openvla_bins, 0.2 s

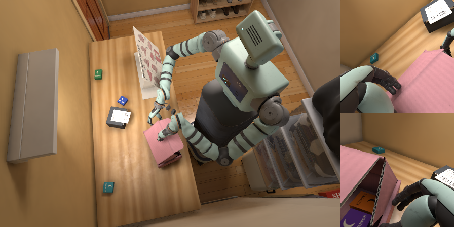R -85 64 1284, 25 78 58, -94 33 -4, 35, tips 15 15 105, 18 63 106, 3 64 105. L -21 126 1156, 18 31 94, 89 -45 -2, 51, tips 13 -6 105, 18 -70 105, 3 -70 105. Base. Camera 1300, -2 -38 -93

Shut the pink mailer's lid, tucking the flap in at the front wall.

128 128 128 128 128 128 110 126 128 127 127 128 128 128 128 128 127 130 133 118 110 136 180 128 132 128 128 123 128 128 122 128 128 128 128
